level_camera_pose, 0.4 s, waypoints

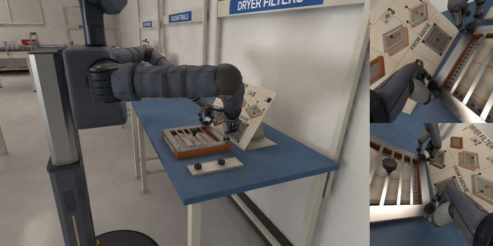R 196 470 1031, 0 100 0, 21 0 98, 13, tips 16 28 124, 15 66 125, 7 45 63, -10 42 56, -22 41 51. L 119 471 1247, 0 100 0, -99 0 14, 13, tips 15 -26 124, 15 -65 125, 7 -44 64, -10 -41 57, -22 -41 52. Base. Camera 1388, 0 36 93, 100 0 0
R549618508500600500521500598013t500500500i500500500m500500500r500500500l500500500 L530618562500600500401500514013t500500500i500500500m500500500r500500500l500500500 B500500500

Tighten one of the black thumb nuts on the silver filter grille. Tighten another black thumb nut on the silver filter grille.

R549617508500600500551500586000t502519494i503482494r500502499 L530618562500600500411500545000t501479494i504521493m500499499r500498499
